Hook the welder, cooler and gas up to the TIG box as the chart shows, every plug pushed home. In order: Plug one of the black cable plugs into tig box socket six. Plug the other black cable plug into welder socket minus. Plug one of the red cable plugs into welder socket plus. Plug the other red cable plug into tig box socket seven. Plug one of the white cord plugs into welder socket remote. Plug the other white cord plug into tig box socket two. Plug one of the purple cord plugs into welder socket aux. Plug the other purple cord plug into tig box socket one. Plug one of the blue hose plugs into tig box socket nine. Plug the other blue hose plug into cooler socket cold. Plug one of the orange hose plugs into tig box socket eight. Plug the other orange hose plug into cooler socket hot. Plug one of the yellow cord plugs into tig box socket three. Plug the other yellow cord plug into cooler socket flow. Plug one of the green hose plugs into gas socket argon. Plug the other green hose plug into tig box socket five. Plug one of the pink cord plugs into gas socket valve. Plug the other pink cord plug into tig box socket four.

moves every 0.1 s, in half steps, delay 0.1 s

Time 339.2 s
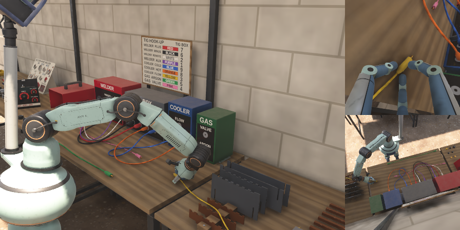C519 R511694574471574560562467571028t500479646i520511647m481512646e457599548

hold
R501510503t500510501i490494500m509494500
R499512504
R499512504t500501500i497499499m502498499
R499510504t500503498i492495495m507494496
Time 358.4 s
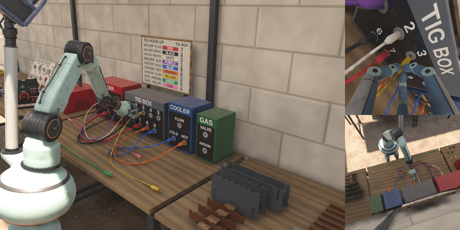C519 R447659701560553560580458457008t500487646i509505645m490507646e394556614

R503502502
Rt499511495i499499500m509488493
Rt499512494i498499500m510488492
Rt499513493i497498499m511487491
Rt499513493m512486490
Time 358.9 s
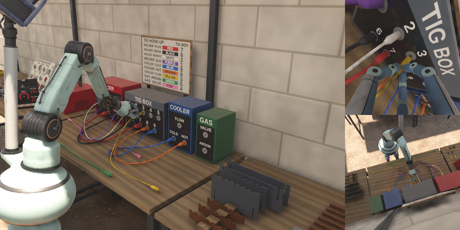C519 R447660701560553560580458457008t500487646i509505645m489507646e394556614

Rt499513493
Rt499512493
hold
R503502502497502501500
R507498505494500505500
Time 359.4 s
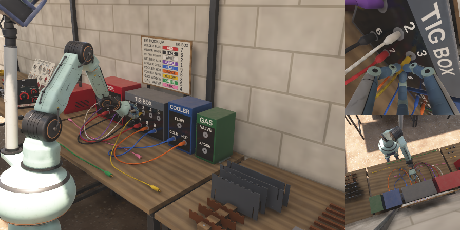C519 R447659701560553559580458457007t500487645i509505645m489507646e394556614

R507496507493500507500
R509496508494500505500t499508496i500499500m508490494
R509498508t499510496i499499500m509489493
R509500508t499512494m511488491
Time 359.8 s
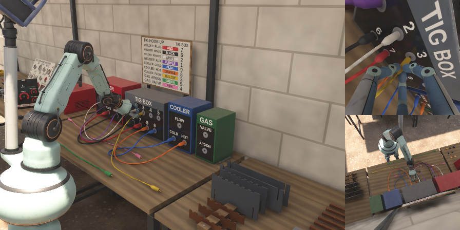C519 R448659702558558557582459459008t500486646i508504644m489506646e394555613

Rt499514493i498498499m513487490
Rt499513493
Rt499513493
Rt499513493m512488491
hold
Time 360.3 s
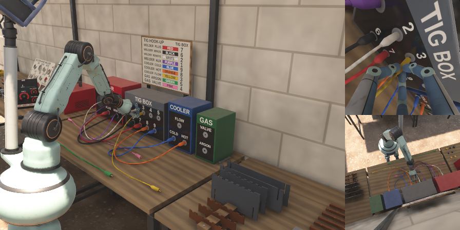C519 R448659703558559557582459459007t500487646i508504645m489506646e395556613

hold
R502502501t499507497i499499500m506493496
R500502500t500499500i499500500m501500500
R499502502t500498500i502501500m498501500
R500502500501500498500t500496500i504502500m496502500
R500504500508500491500t500493500i509505501m493503500
R502506501516500484500t500492500i509505501m492504500
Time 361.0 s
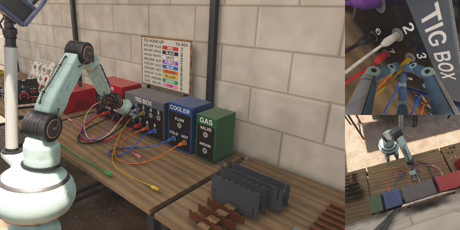C519 R448659703558558557581459459012t500484646i509505645m487508646e394556614

R501508503520500482500t500496500i507504501m495503500
R499508502521500480500m498501500
R501508503520500477500t500501501
R501506503519500479500i501501501
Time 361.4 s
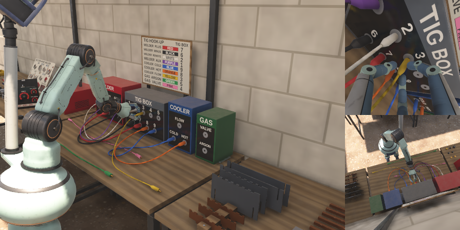C519 R449660703565542563576454453027t500478646i518510646m481511646e395560618

R499504502512500489500
R499502502505500496500
R500500500
hold
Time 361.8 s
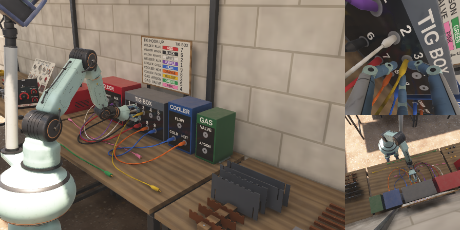C519 R449661704568529567571452448028t500478647i519511647m481511646e396565622

hold
R499502497t500506500i495497500m504498501
hold
Rt500506500i495497500m504498500
Rt500506500i495497500m505497500
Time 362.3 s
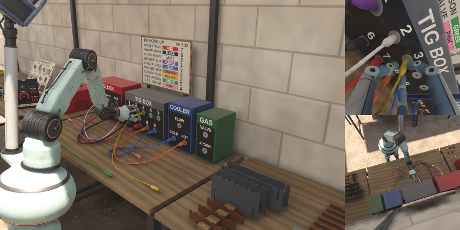C519 R449661703568529567571452448021t500483647i516509647m483510647e396565622

Rt500506500i495497500m505497500
Rt500506500i495497500m505497500
R502498501t500507496i491495495m510495495
R503496502t500520487i475485481m526485481
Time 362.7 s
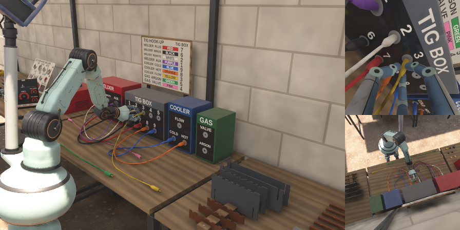C519 R448661703568529567571452448013t500487648i513507648m486508648e396565622

R508498506t500531476i463479464m538478464
R510502510t500533474i461478460m540477460
R514504515i462478462
R518504517t500531476i463478462
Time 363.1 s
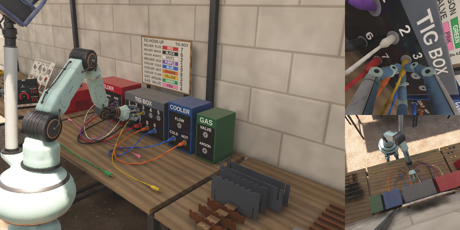C519 R449660704569529567571452448009t500489645i510507646m487507647e396565622

R519504518t500531477i464477463m540478461
R521504519i464477463
R516506516
hold
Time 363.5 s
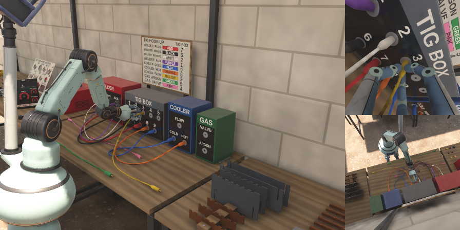C519 R450660705569529567571452448009t500490645i509507645m486506646e397566623

hold
hold
hold
R509504508
R502502501t500525483i471481474m533483473
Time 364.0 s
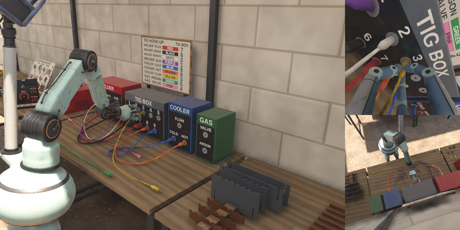C519 R450660705569529567571452448009t500490645i509507645m486506646e397566623

R500500500t500509495i488493493m513493493
Rt500499500i501500500m499500500
Rt500497500i503501500m498501500
Rt500495500i504502500m497502500
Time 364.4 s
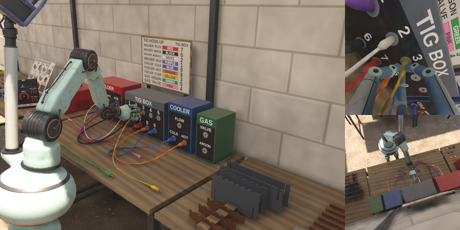C519 R450660705569529567571452448013t500488646i510508646m484507647e396566622

R501502503t500489500i510504500m494505499
Rt500489501i511504501
Rt500493501i507503501m497504500
Ri503501501
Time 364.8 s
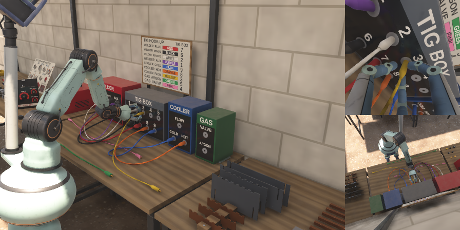C519 R450661705569529567571452448030t500477646i520512646m479511646e396566623

R498500499
R496498495
R482488480
R465476462
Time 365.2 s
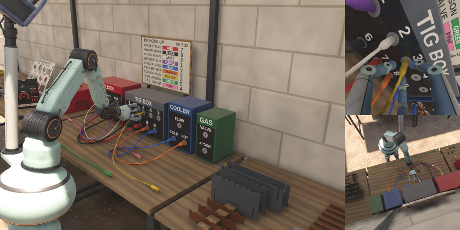C519 R449660704568529567571452448033t500476646i521512647m479512647e396565622

R456458436497506501500
R457440415496514502500
R477430407494524505500
R500426401492534509500i499499500m501499500
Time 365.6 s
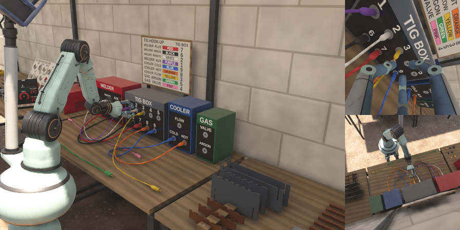C519 R440649689572532561568452445033t500476646i521512647m479512647e390554614

R516436395492540512500t500506498i492495497m508495497
R524448390493544514500t500501500i499499500m501499500
R527466385492548516500t500508497i490494495m510494495
R531482380492550516500t500498501i503502501m498501501
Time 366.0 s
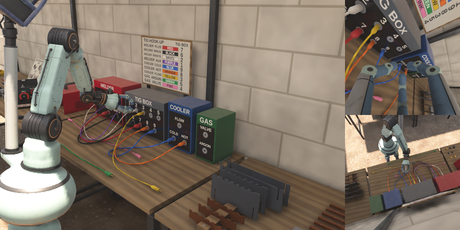C519 R444637665583542536554455429025t500479646i517510646m483510646e384540595

R531498380493550517500t500498501
R531508380495550518500
R531516380498550518500
R530520378500550517500
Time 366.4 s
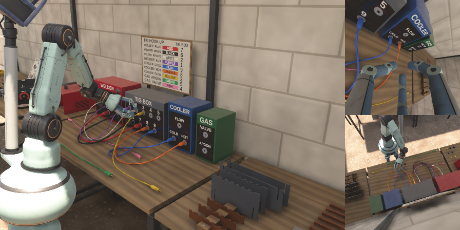C519 R451637638584554504532457415027t500478646i519511646m482511646e383535584

R531522380502550518500
R530526382502550518500
R530536385503548517500
R531546388504546515500
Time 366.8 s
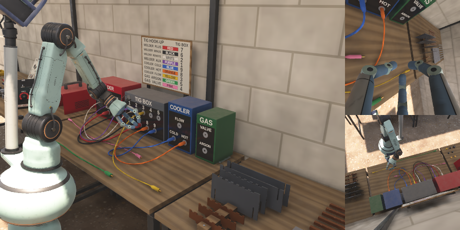C519 R457643611573565477505462408028t500478646i520511646m481511646e384534578

R529556394505544513500
R526566402507540512500
R525576406507538512500
R525584410508534510500
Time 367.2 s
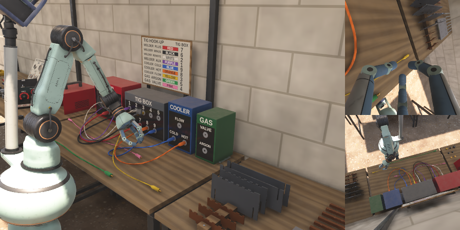C519 R463656588556573460479465409028t500478646i520511646m481511646e392536580

R527590417507530507500
R527588424505524506500
R522570447505516503500
R515548467503508502500
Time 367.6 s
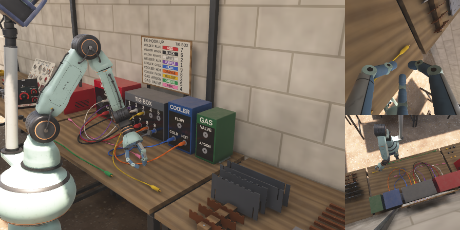C519 R469676570542578453462468413028t500478646i520511646m481511646e410545584

R507524486
R502506497
hold
hold
hold
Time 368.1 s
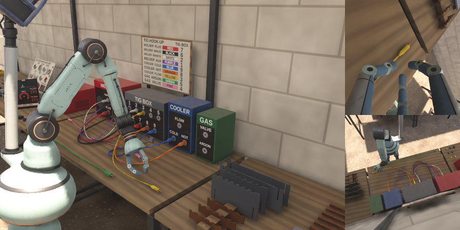C519 R470680567540579453461469414028t500478646i520511646m481511646e417549584

R514506493498496496500
R528514483496492495500
R540524474496490495500
R544534472495490494500
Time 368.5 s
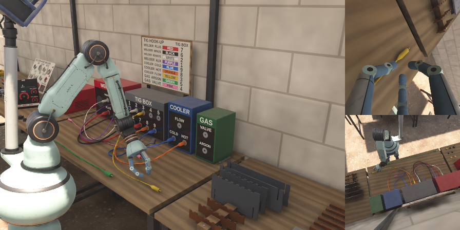C519 R474683564544577453463468413028t500478646i520511646m481511646e419551584

R535540478496494495500
R522542486498496496500
R510534492
R502524497
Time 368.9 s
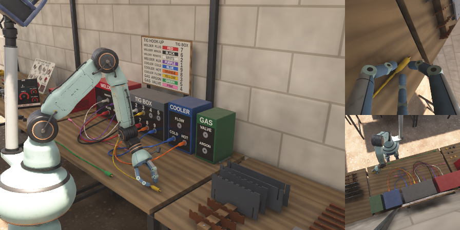C519 R481691559548574453466466412028t500478646i520511646m481511646e429559584

R500514500
R500504500
hold
hold
Rt500498501
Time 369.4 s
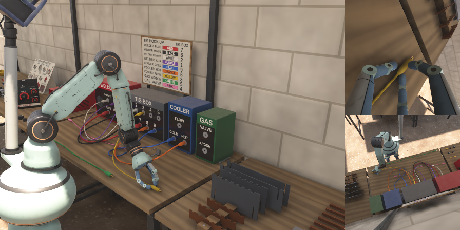C519 R481694559548574453466467412028t500478646i520511646m481511646e431562585

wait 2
R499508497t500510500i490494500m510495500
R497512493t500511500
R497512493t500507501i493496500m507496500
Rt500501499i495497497m504496497
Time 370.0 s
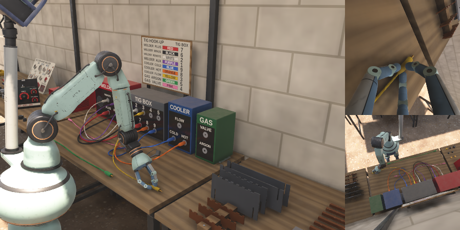C519 R481694559549574453466467412012t500488646i513508647m488509647e432563585

R499510497t500501498i495497495m505495495
Ri495497496
Rm504495497
hold
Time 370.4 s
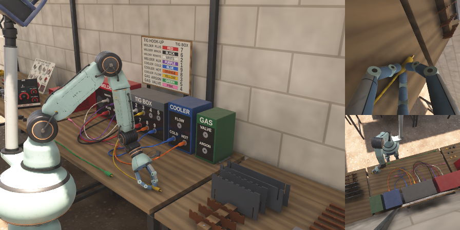C519 R481695559549574453466467412012t500488644i514507646m488509645e432563585

R497496498
R496484499
R495468504i497499499
R490454510t500504498i497499499m505495497
